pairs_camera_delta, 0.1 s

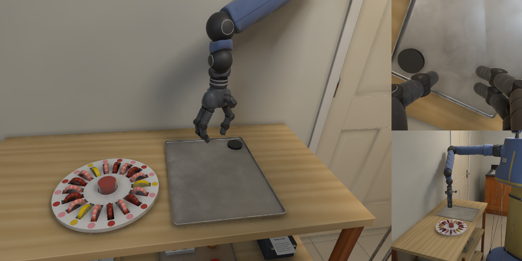R 67 8 951, -4 87 48, -83 24 -51, 59, tips 0 -41 177, 15 40 178, -15 40 178. Base. Camera 567, 3 -87 -49

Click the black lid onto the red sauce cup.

position x=+48 y=-6 z=+35 rotation rx=+0.5 ry=-2.8 rz=-2.2 grip=+1 thumb thumb_x=+0 thumb_y=-1 thumb_z=+0 index index_x=+0 index_y=+1 index_z=+0 middle middle_x=+0 middle_y=+0 middle_z=+0 | base forward=+0 left=+0 turn_left=+0.0
